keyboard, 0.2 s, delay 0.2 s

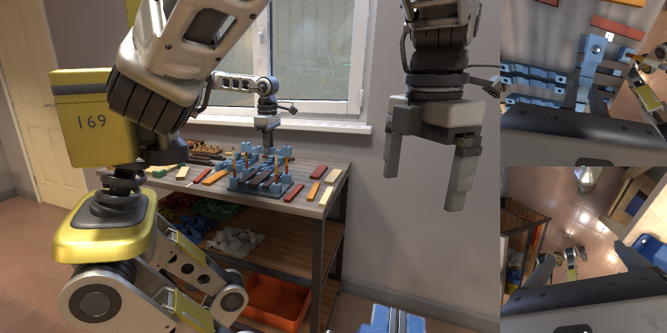R 235 171 389, 0 100 0, 21 0 -98, 110. L 52 276 972, 0 100 0, -45 0 -89, 21. Base. Camera 402, -1 33 94, 100 4 0

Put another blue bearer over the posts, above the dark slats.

L> f23 x20
